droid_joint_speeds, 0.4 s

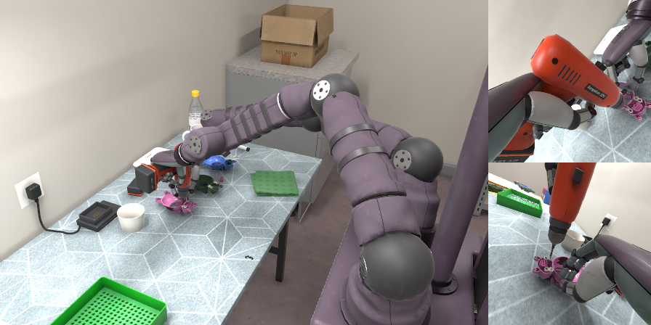R joints 36 78 55 49 -16 59 -73, 732 -205 712, -4 40 -91, 48 81 34, 0, tips 14 35 139, 23 49 140, 5 50 140, -9 36 58, -23 36 52. L joints -62 73 -49 85 24 3 1, 713 -77 828, 25 12 -96, -93 31 -21, 0, tips 56 -42 129, 17 -23 100, 6 -25 73, -7 -21 68, -19 -20 77. Torso joints 450. Camera 85 770 1505, 35 -79 -50, -91 -42 2

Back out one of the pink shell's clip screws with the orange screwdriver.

[0.00, 0.00, 0.00, 0.00, 0.00, 0.00, 0.00, 1.00, 0.000, 0.000, 0.000, 0.000, 0.000, 0.000, 0.000, 0.000, 0.000, 0.000, 0.000, 0.000, 0.000, 0.000, 0.000, 0.00, 0.00, 0.00, 0.00, 0.00, 0.00, 0.00, 1.00, 0.000, 0.000, 0.000, 0.000, 0.000, 0.000, 0.000, 0.000, 0.000, 0.000, 0.000, 0.000, 0.000, 0.000, 0.000, 0.000]
